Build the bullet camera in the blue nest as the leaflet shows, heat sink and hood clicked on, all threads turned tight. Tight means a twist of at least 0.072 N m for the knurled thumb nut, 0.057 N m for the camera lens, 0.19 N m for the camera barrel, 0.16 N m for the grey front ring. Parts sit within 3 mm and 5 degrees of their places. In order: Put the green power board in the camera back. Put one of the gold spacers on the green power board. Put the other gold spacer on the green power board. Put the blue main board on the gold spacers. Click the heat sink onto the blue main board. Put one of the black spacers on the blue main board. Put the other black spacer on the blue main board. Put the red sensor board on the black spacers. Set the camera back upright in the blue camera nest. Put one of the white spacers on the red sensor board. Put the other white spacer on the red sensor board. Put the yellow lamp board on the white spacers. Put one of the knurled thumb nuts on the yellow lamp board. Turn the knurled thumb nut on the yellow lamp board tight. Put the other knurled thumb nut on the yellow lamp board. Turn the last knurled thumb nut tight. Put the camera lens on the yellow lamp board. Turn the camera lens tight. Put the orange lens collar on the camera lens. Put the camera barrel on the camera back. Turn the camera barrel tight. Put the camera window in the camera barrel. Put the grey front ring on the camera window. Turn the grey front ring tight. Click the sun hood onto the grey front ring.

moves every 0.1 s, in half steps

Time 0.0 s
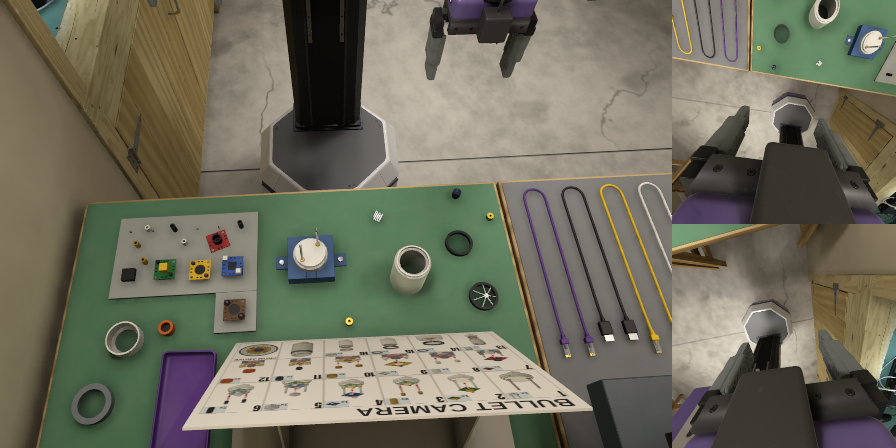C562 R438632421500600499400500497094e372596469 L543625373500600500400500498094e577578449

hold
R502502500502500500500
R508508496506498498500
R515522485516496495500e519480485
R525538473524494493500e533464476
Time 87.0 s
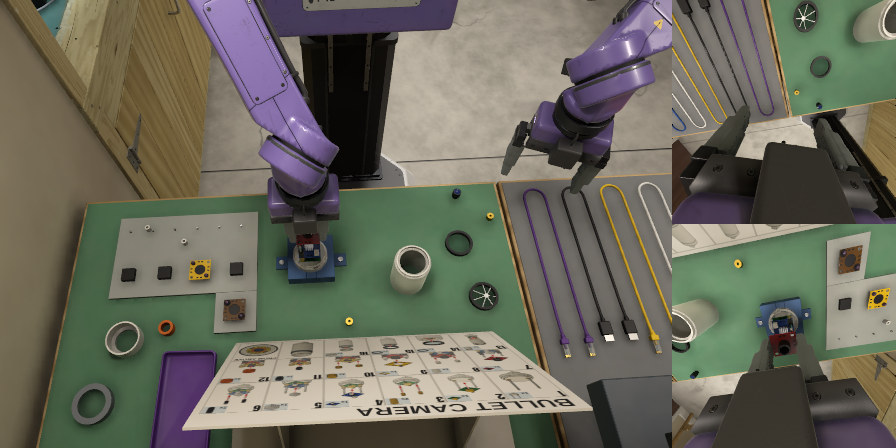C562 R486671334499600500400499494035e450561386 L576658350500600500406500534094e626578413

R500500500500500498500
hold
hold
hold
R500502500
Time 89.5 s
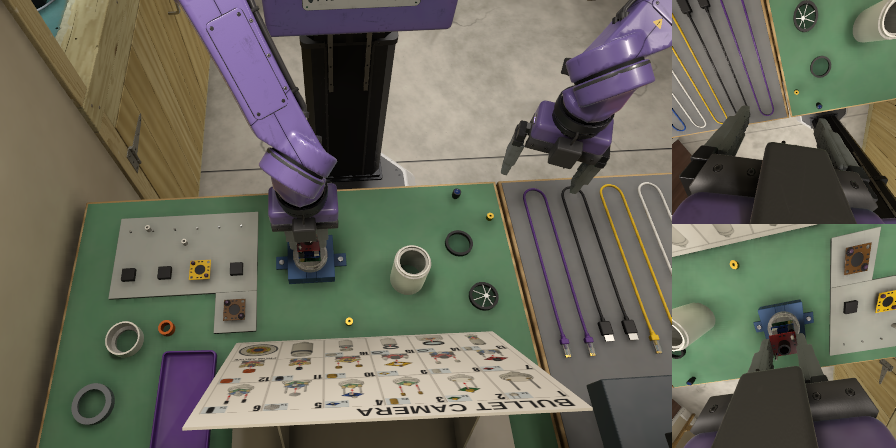C562 R486676333500600500400500495035e450564383 L576658350500600500406500534094e626577413

R500512500
hold
R500506500
hold
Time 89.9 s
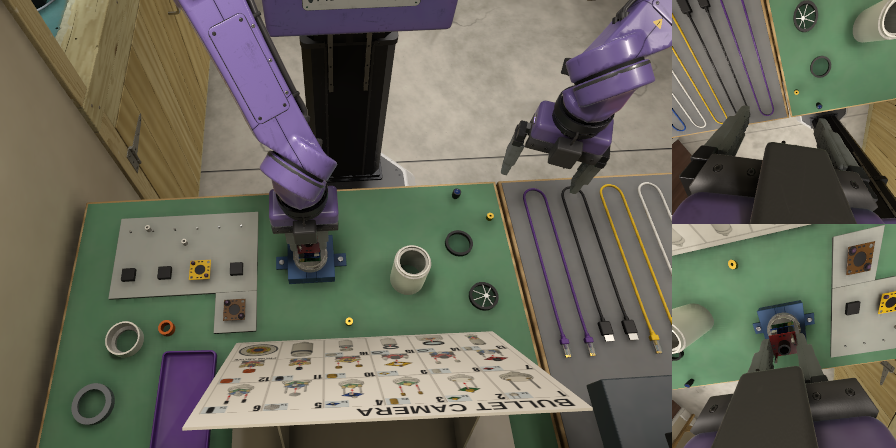C562 R486678333500600500400500495035e451564383 L576658350500600500406500534094e626577413

hold
hold
R500500500500500500507
hold
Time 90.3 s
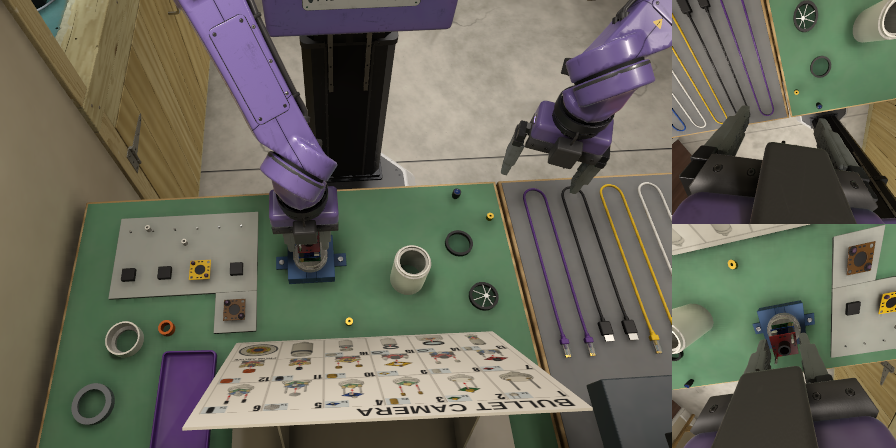C562 R486678333500600500400500495042e451565382 L576658350500600500406500534094e626577413

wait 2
R500496502
R498476502
R496454502500500500481
R480446503500508500500
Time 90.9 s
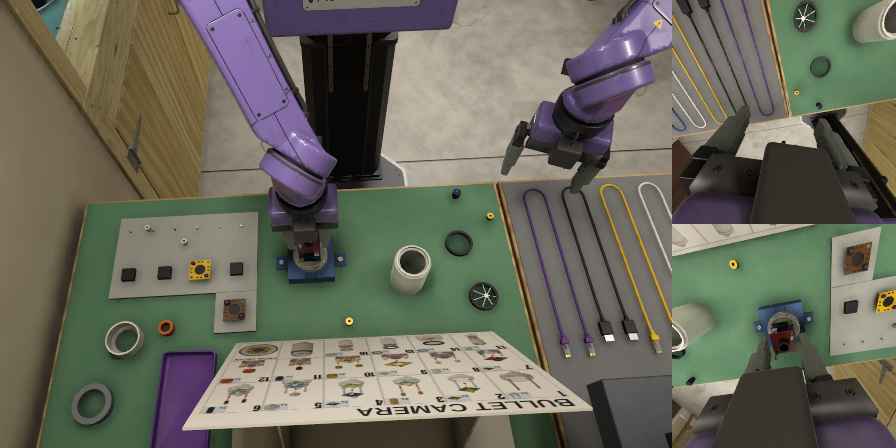C562 R486676333500600500400500495042e450563384 L576658350500600500406500534094e626577413

R460454508500516500500
R425476512500530500500
R391500518498540502500e453478526
R367522523498550502494
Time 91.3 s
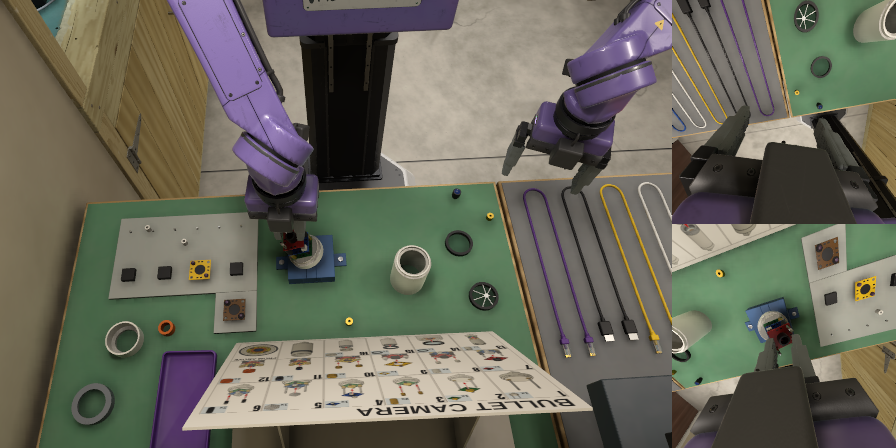C562 R479670334501600500400501506023e445559388 L576658350500600500406500534094e626577413

R357554527500556502500
R391550522502544500500
R437534511
R476512505
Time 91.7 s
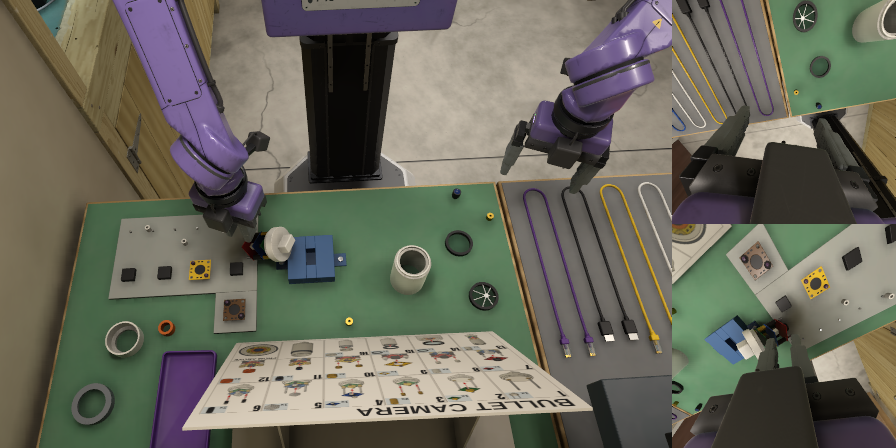C562 R458678338501600500406501534022e438559389 L576658350500600500406500534094e626578413

hold
hold
hold
hold
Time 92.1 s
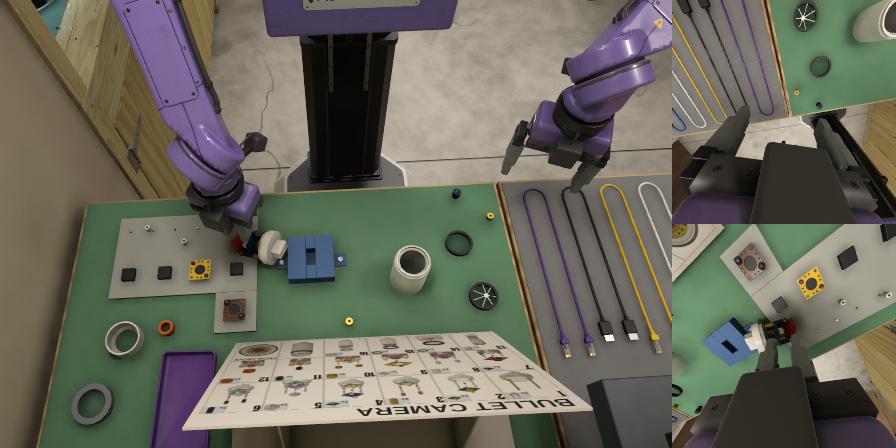C562 R457678339500600500406500535022e438559389 L576658350500600500406500534094e626578413

hold
R500500502500498498500
R502500504502494496500e496500500
R502502508504488494500
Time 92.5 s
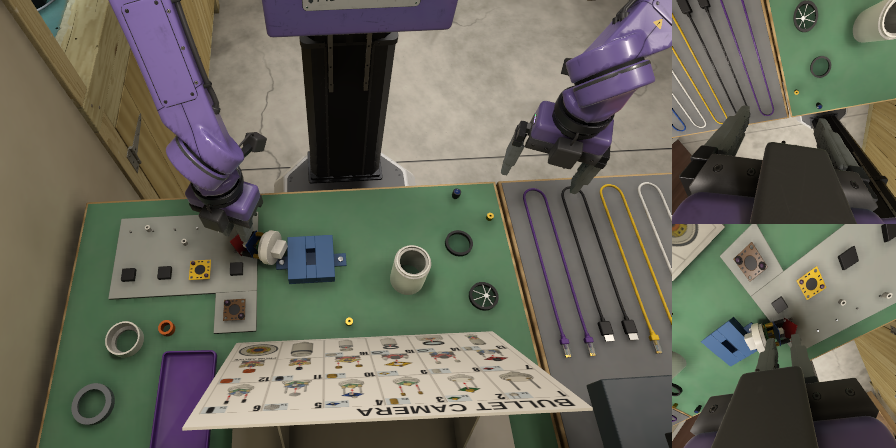C562 R457678339501600500406501534022e438559389 L576658350500600500406500534094e626578413

R503504510504484492500e492502500
R503504514505478488500e490502501
R505504516505474486500e488502501
R507504518505468482500e484502501
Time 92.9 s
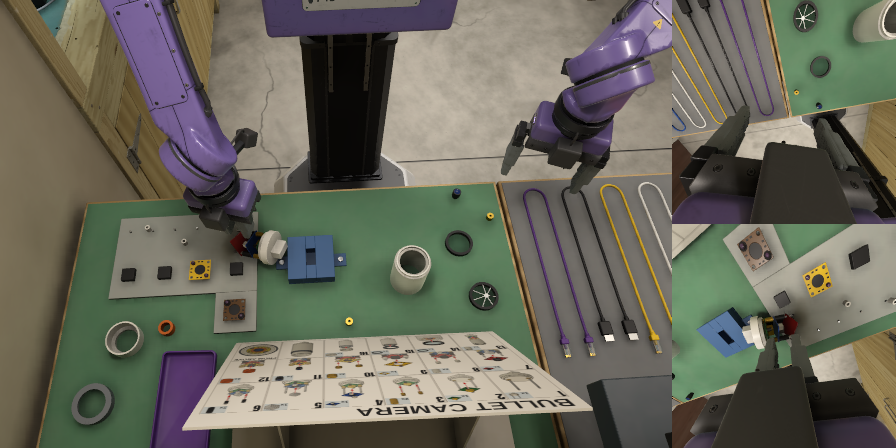C562 R458679341507600503403506524022e436559389 L576658350500600500406500534094e626578413

R509504520503464480500e480504501
R509506522501460476500e476504501
R511504521499456472500e474504501
R513502519494454468500e472506501
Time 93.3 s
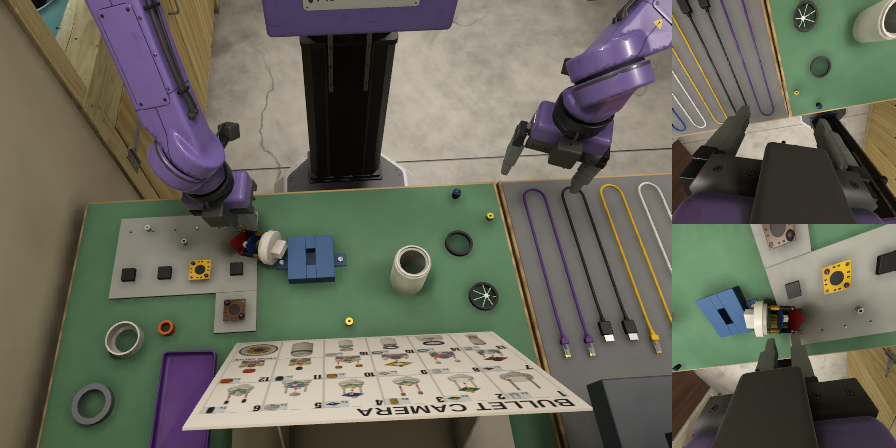C562 R459679344516598507401516506022e433560389 L576658350500600500406500534094e626577413

R515500517492450466500e472506503
R515500515486450465500e470508504
R515498511482450463500e468508504
R514496507476450463500e468508504
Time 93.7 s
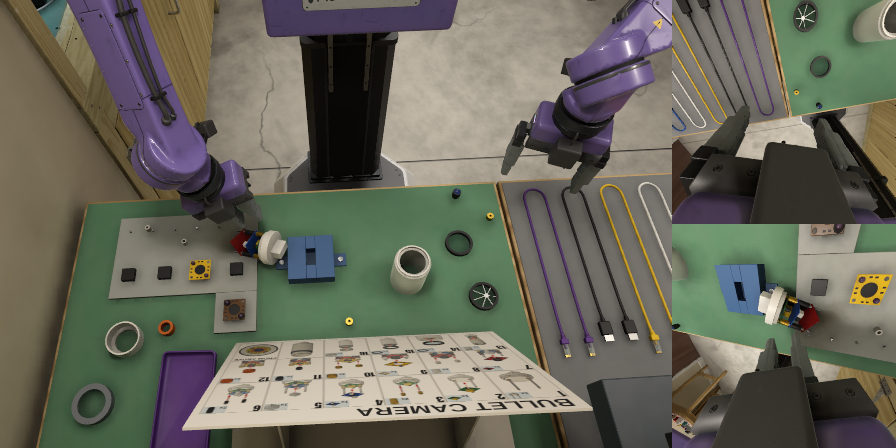C562 R461679346532594509408533478022e428561390 L576658350500600500406500534094e626578413

R514494503470450464500e466510504
R514494501466452466500e468510506
R512492497460454466500e468510506
R510492493456458468500e468510506
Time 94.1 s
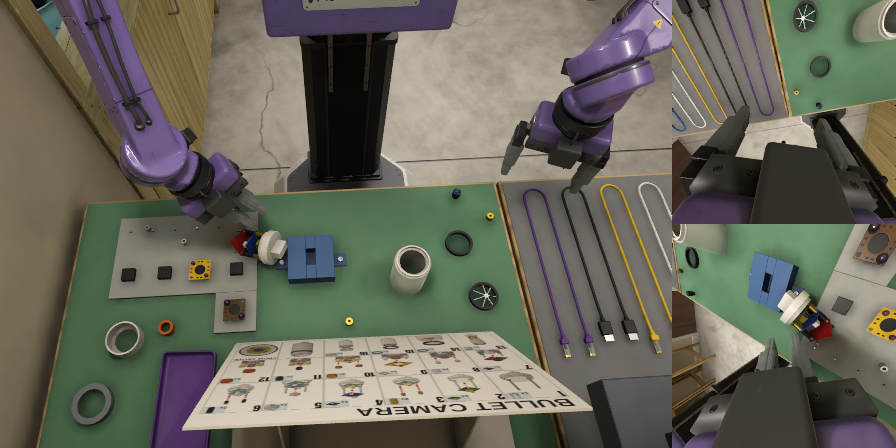C562 R464679347549587505426544449022e423562391 L576658350500600500406500534094e626578413

R505492490454460472500e468510506
R503492488453464476500e468512506
R499492486451468479500e470512508
R497492484451472483500e472512507
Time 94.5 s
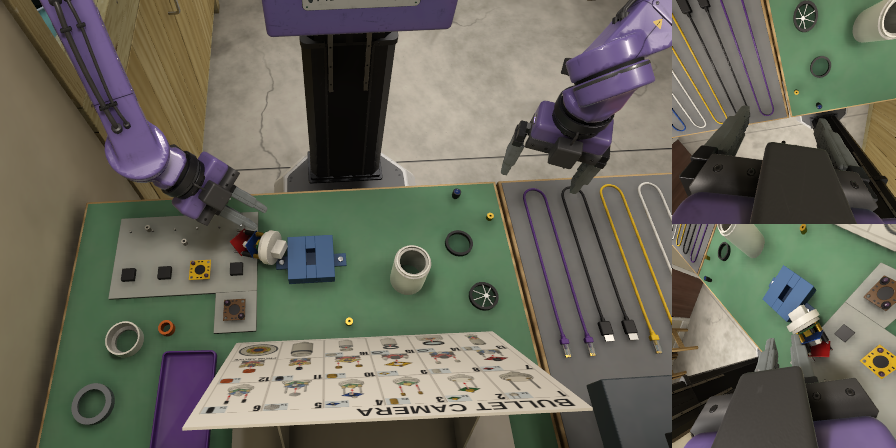C562 R465677345562579497447539425022e418564392 L576658350500600500406500534094e626577413

R495494482451474487500e474510507
R493494482453478490500e476510505
R493496484458482492500e478510505
R491496486462484494500e480508505
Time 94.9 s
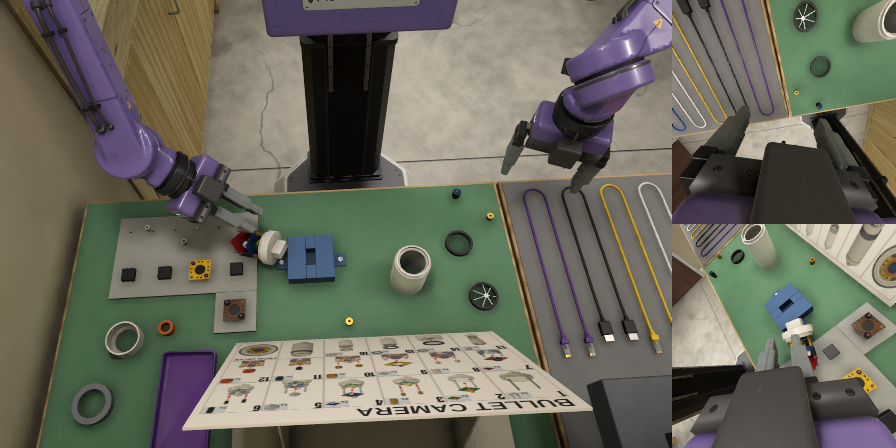C562 R464676342570570485462518409022e414566393 L576658350500600500406500534094e626577413

R491498488466488498500e484508505
R491498488470490500500e486506505
R491498490474492499500e488506505
R494498492480494501500e490504505
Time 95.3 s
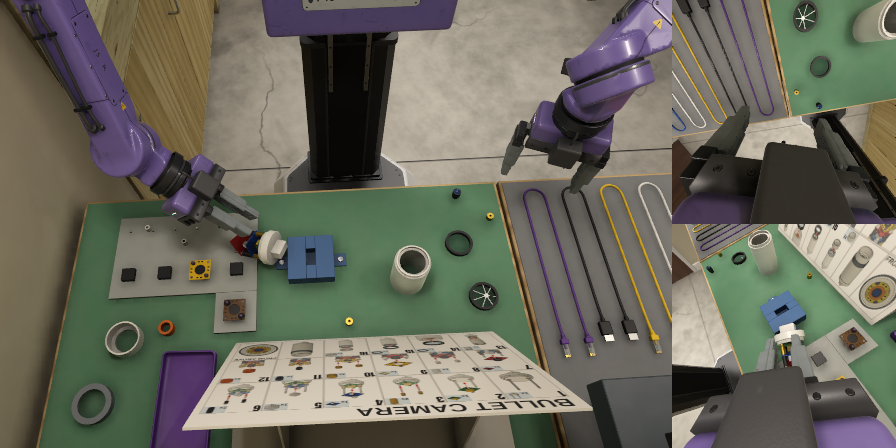C562 R463676340572566477468502405022e411567393 L576658350500600500406500534094e626578413

R496498494486496501500e494502502
R498500496
hold
hold
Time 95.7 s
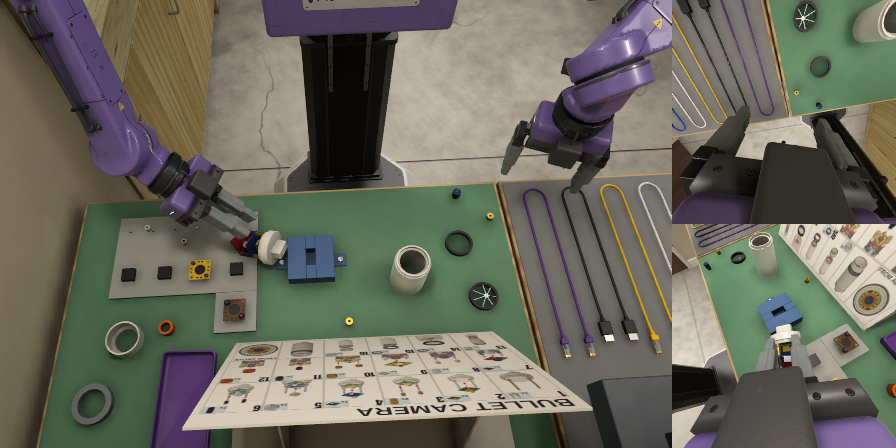C562 R462676340572564474470496405022e411567393 L576658350500600500406500534094e626577413

hold
R500500500500500500540
R500500502500500500540
R500500502500500500535
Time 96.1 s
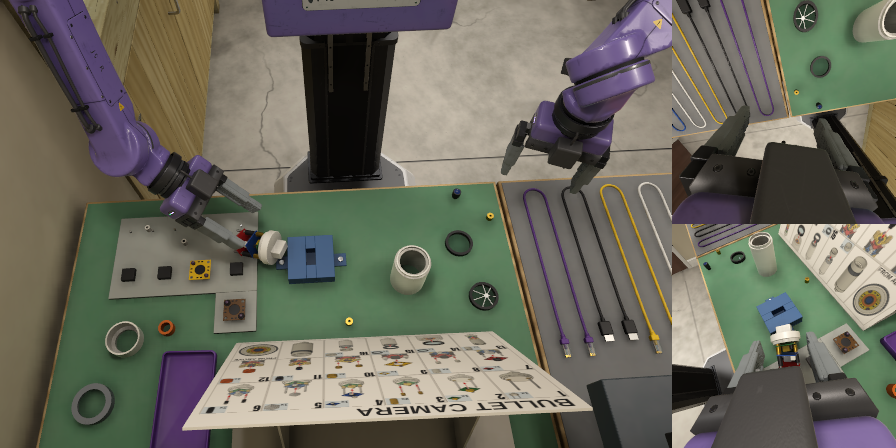C562 R462676340572564474470496405062e411567393 L576658350500600500406500534094e626577413

hold
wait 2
R500502500
R504516498
R508534496
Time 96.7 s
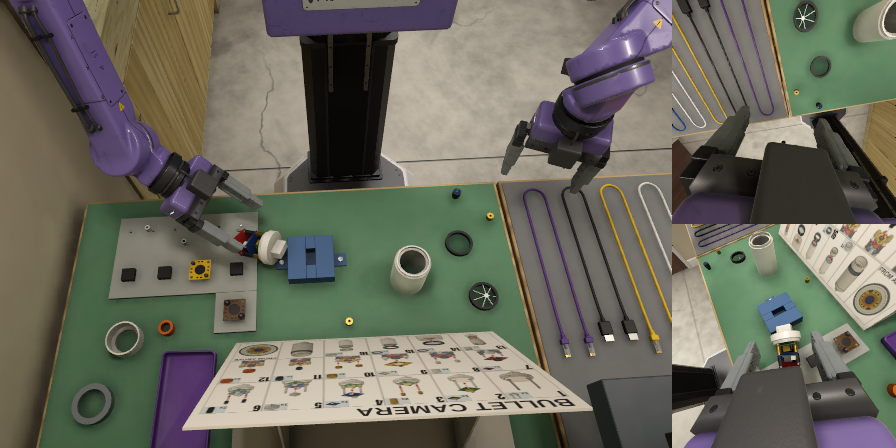C562 R462676340572564474470496405074e410568393 L576658350500600500406500534094e626577413

R512548493
R514552493
R518552493
R520550493500502500500e496544470
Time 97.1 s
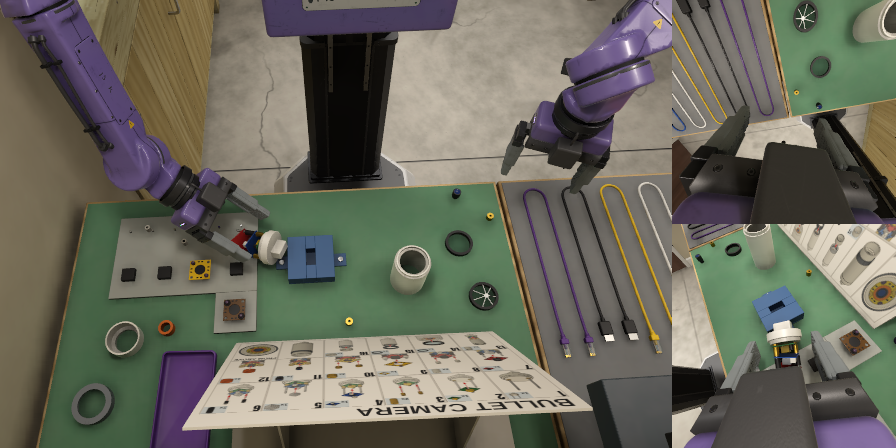C562 R464684339572564474470496405074e408575389 L576658350500600500406500534094e626577413

R520544493
R520536493
R518528493
R516522495
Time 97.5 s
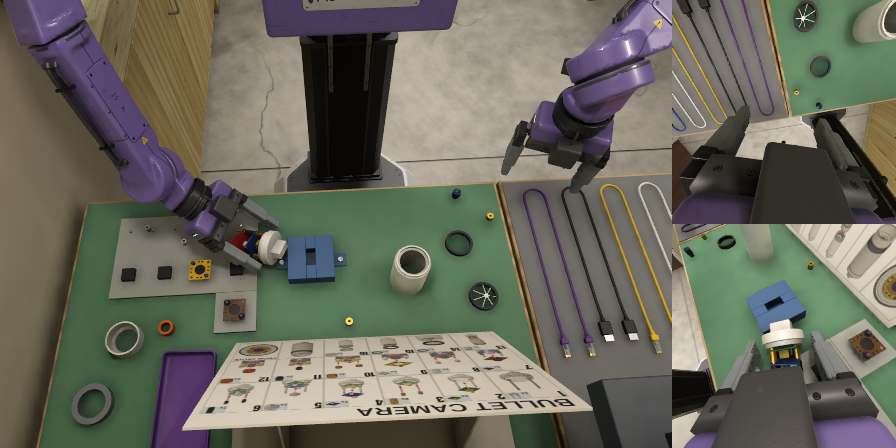C562 R468691337572564474469496405074e408580385 L576658350500600500406500534094e626578413

R510516497
hold
hold
hold
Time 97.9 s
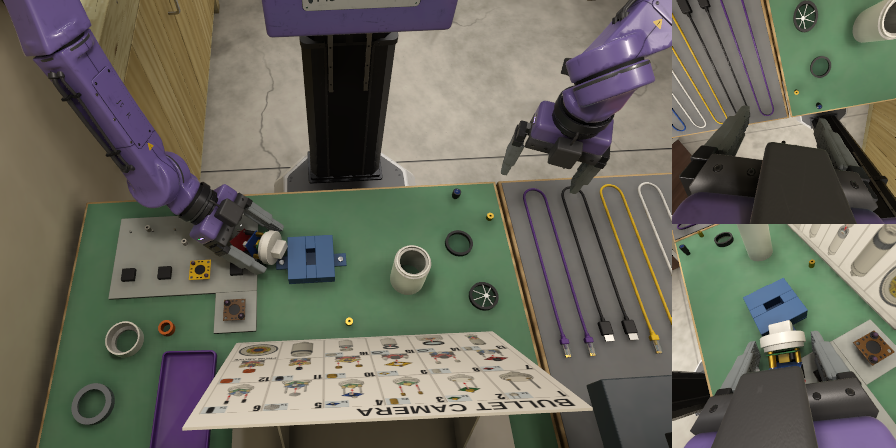C562 R469693337572564474469496405074e408583383 L576658350500600500406500534094e626578413

R500500500500500500478
hold
hold
hold
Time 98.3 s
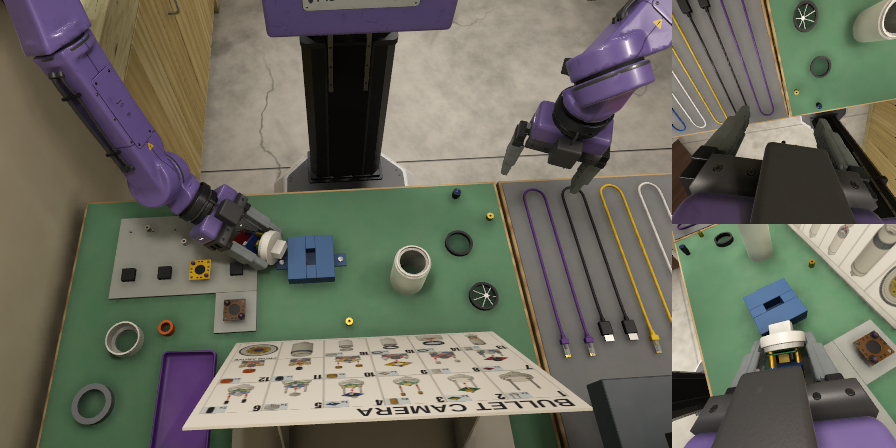C562 R469693337572564474469496405057e408583383 L576658350500600500406500534094e626578413

hold
R500498500500500500495
hold
hold
hold
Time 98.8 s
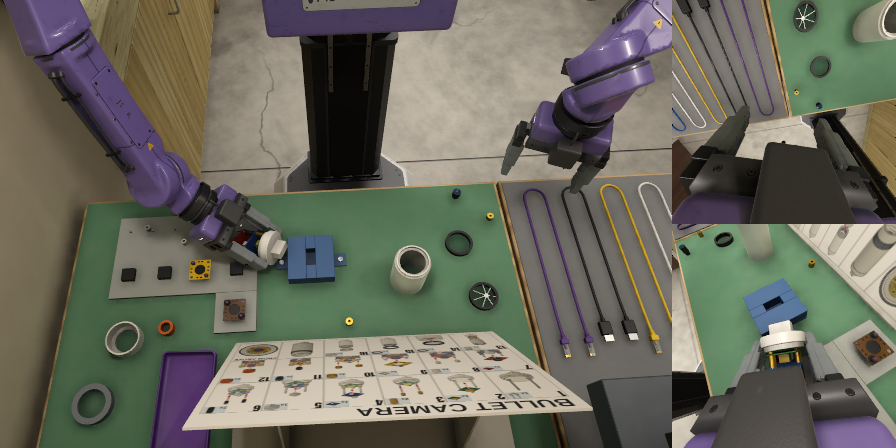C562 R469693337572564474469496405057e408582383 L576658350500600500406500534094e626578413

R500500500500500500490
hold
hold
Re484508507
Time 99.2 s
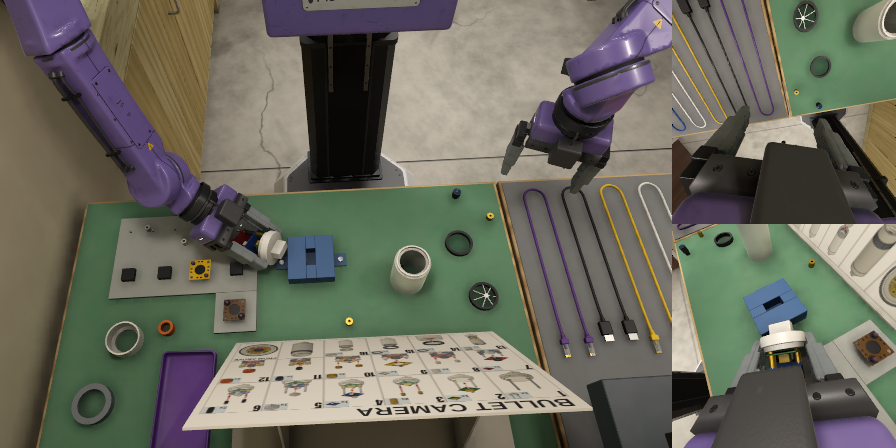C562 R469693337572564474469496405057e408582383 L576658350500600500406500534094e626578413

R500500502e463520518
Re443534529
Re438542533
Re440544535
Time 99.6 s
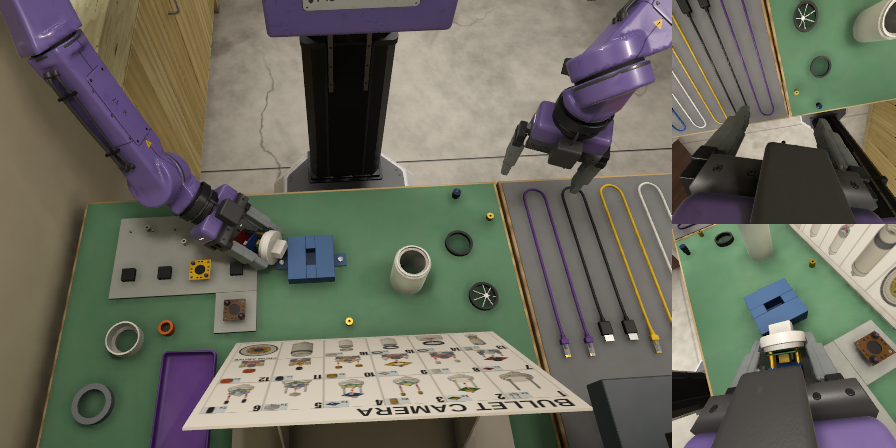C562 R469693337572565474469496405057e402586387 L576658350500600500406500534094e626578413

Re448542533
Re454542530
Re459542528
Re465538526
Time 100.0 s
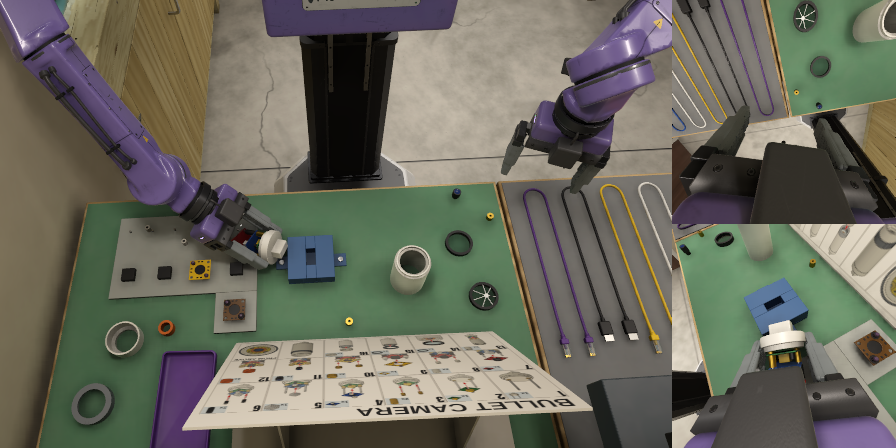C562 R469693337572565474469496405057e394593392 L576658350500600500406500534094e626577413

Re469536526
R500496500502498506500e487512513
R502488500507498518500e520464491
R500478500512496529500
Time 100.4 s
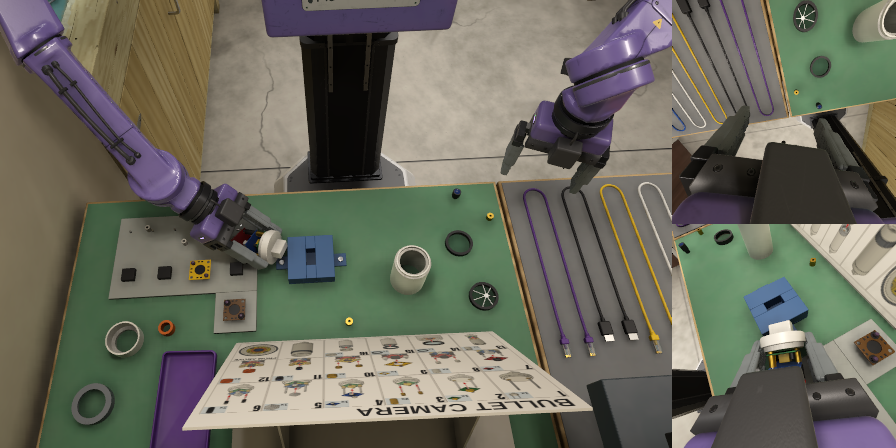C562 R469692337570567475469497405057e391595394 L576658350500600500406500534094e626578413

R500472500514496539500
R498470500516496543500
R500470500518496545500
R500472500520496545500
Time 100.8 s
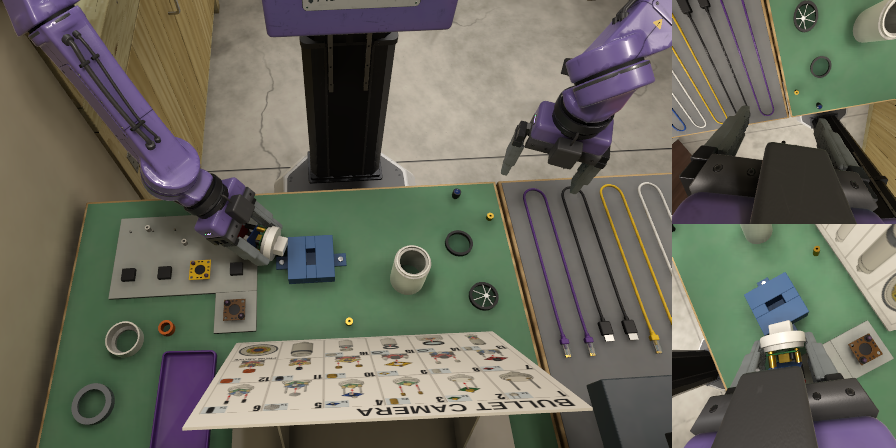C562 R469688337554582483472498404057e408577388 L576658350500600500406500534094e626577413

R502472500520496545500
R504474500520496545500
R508476500520494545500
R512480499518494543500
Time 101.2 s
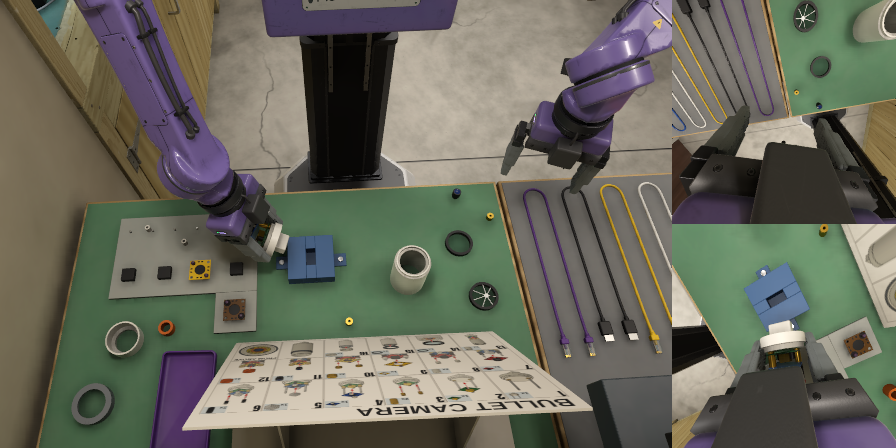C562 R469684337535593493474502403057e434563385 L576658350500600500406500534094e626577413

R512482499518492543500
R512486499514494537500
R506490498509496526500
hold
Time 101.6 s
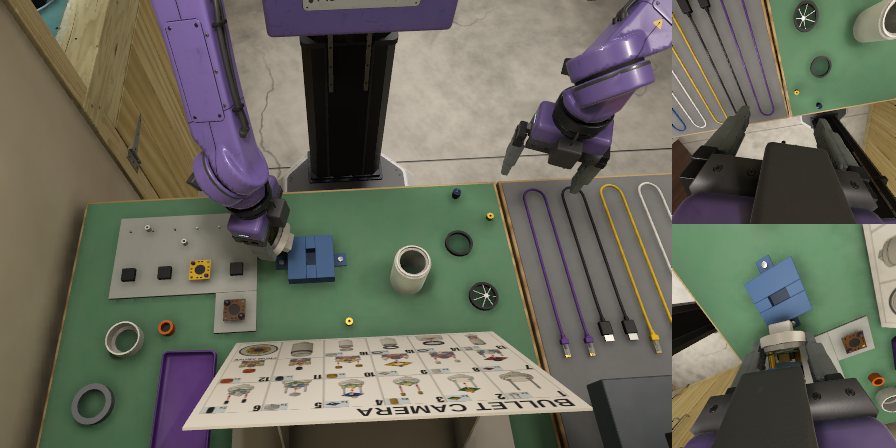C562 R471681337511599504477506403057e454561386 L576658350500600500406500534094e626577413

R500498500
hold
hold
hold
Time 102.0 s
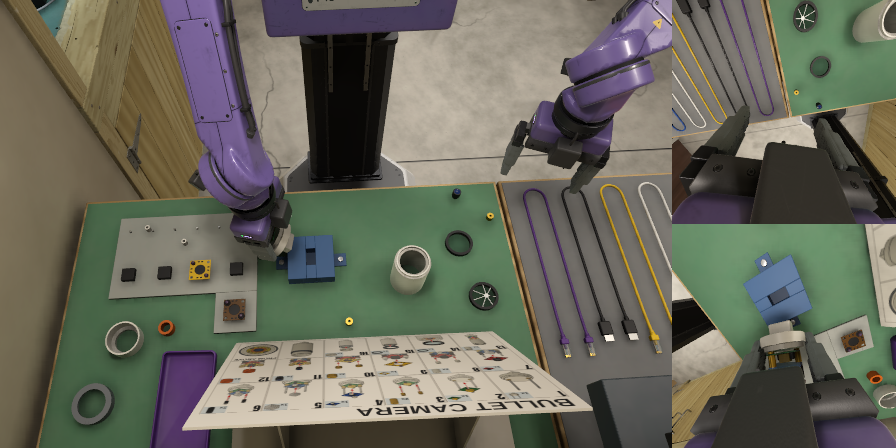C562 R471681337509599504477506403057e456561386 L576658350500600500406500534094e626578413

Re480502495
Re451504491
Re427508488
R498500500e415514486
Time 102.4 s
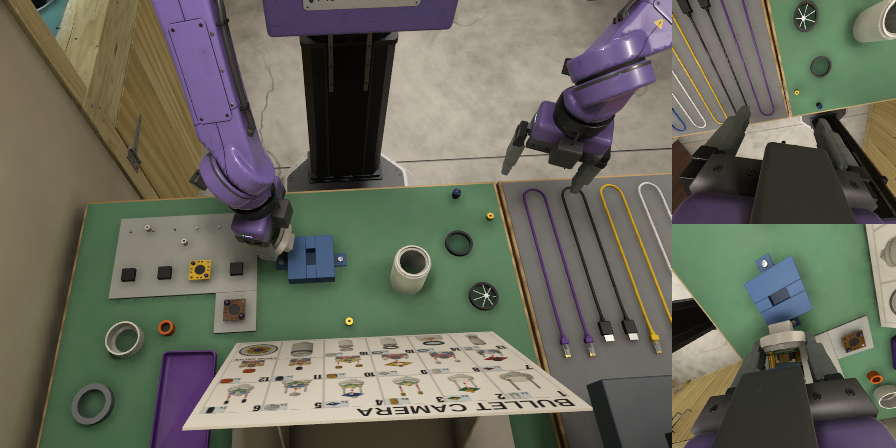C562 R472681337509599504477506403057e450562385 L576658350500600500406500534094e626578413

Re411520487
Re411526487
Re409532487
Re409540487
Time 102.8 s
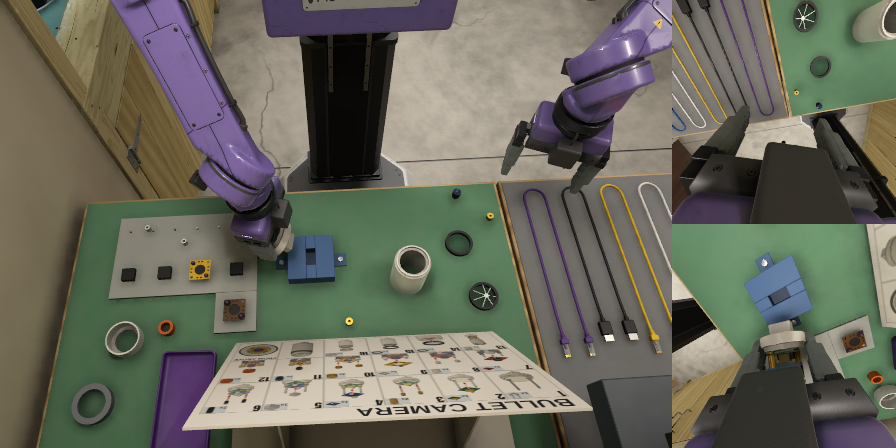C562 R471681337509599504477506403057e436565383 L576658350500600500406500534094e626578413

R500498500e407548489
R500500500e407558491
R500500500500500500500e409568493
Re412576495
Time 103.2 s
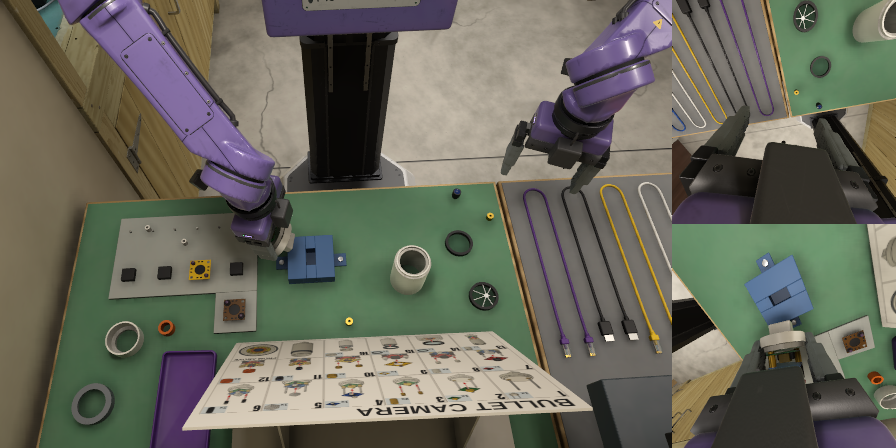C562 R472682337509599504477506403057e421574381 L576658350500600500406500534094e626578413

Re418586494
Re424588498
R498500500500500498500e432596500
Re440596503
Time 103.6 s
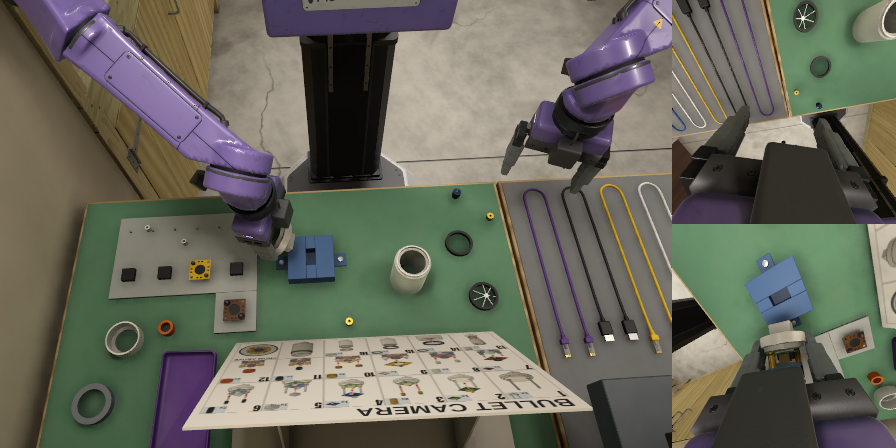C562 R472681337509599505477507403057e408587381 L576658350500600500406500534094e626578413

R500498500500500502500e454590502
R502494500505498514500e495554486
R508490498509496528500
R516490497510494540500
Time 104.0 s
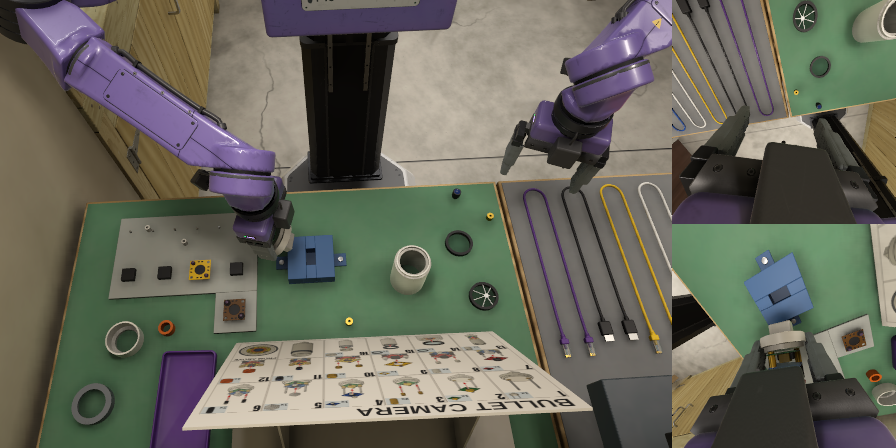C562 R471681337504600507478507403057e405598379 L576657350500600500406500534094e626578413

R522492495508492546500
R524494495506492548500
R522494495506492548500e612480458
R522494495506492546500
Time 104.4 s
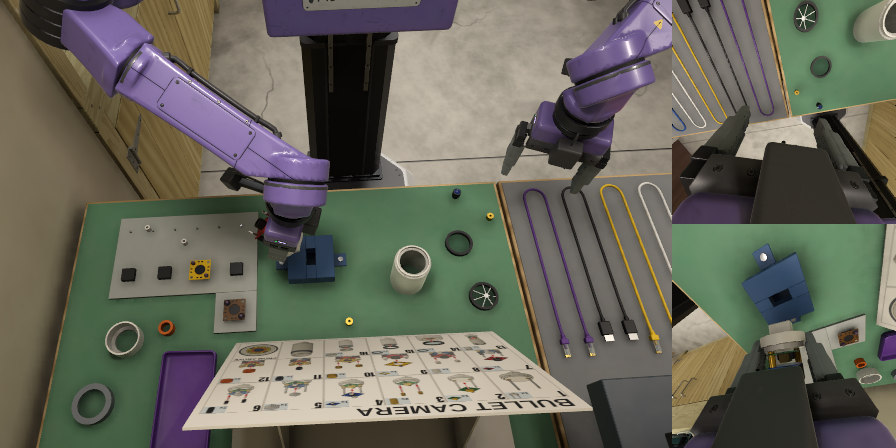C562 R475680336478597511480506402057e422593371 L576658350500600500406500534094e626577413

R522494495504492546500
R524496495504492546500
R524496495505492548500
R524498495505494548500
